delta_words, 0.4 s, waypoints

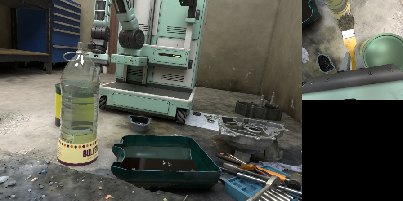R -250 150 989, -1 95 -32, -100 0 3, 15. Camera 390, 2 22 98, 99 -11 0

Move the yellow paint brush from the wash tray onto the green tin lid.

R left 87 up 3 away 49 tipnear 4 cw 3 close 15
